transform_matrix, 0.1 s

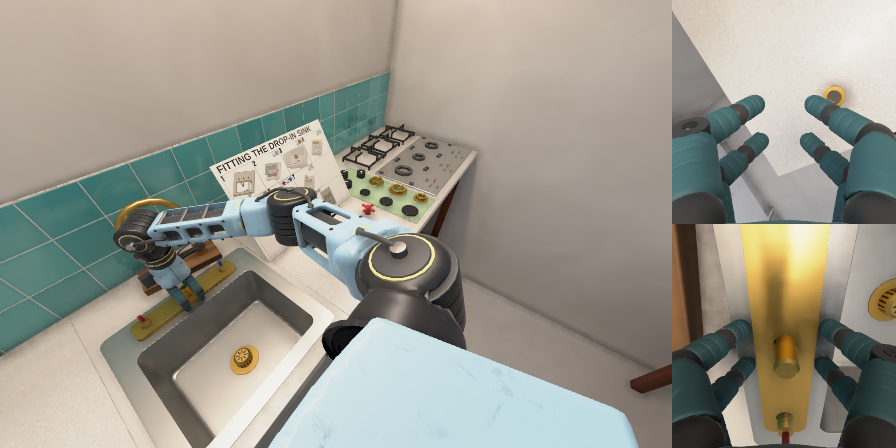R 573 -245 898, 1 0 -100, -97 24 -1, 54, tips 19 -34 131, 19 36 130, -19 36 131, -19 -34 131. L 438 243 1040, 40 4 -92, -71 -62 -34, 31, tips 19 24 130, 19 -23 130, -19 -22 130, -19 23 130. Base. Head -67 42. Camera 87 -76 1453, 29 -68 -67, -92 -40 0
right matrix: -0.237 -0.971 0.006 0.573 -0.971 0.237 0.003 -0.245 -0.004 -0.005 -1.000 0.898; gripper: 0.054; thumb: 0.019 -0.034 0.131; index: 0.019 0.036 0.130; middle: -0.019 0.036 0.131; ring: -0.019 -0.034 0.131
left matrix: 0.578 -0.712 0.399 0.438 -0.787 -0.615 0.043 0.243 0.215 -0.339 -0.916 1.040; gripper: 0.031; thumb: 0.019 0.024 0.130; index: 0.019 -0.023 0.130; middle: -0.019 -0.022 0.130; ring: -0.019 0.023 0.130
base: 0.000 0.000 0.000
head: -1.162 0.734

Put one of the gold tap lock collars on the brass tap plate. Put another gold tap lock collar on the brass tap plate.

right matrix: -0.238 -0.971 0.005 0.573 -0.971 0.238 0.002 -0.246 -0.003 -0.004 -1.000 0.916; gripper: 0.061; thumb: 0.019 -0.038 0.131; index: 0.019 0.038 0.130; middle: -0.019 0.039 0.131; ring: -0.019 -0.038 0.131
left matrix: 0.801 -0.495 0.338 0.423 -0.538 -0.842 0.042 0.235 0.264 -0.215 -0.940 1.023; gripper: 0.022; thumb: 0.019 0.021 0.130; index: 0.019 -0.019 0.129; middle: -0.019 -0.019 0.130; ring: -0.019 0.020 0.130
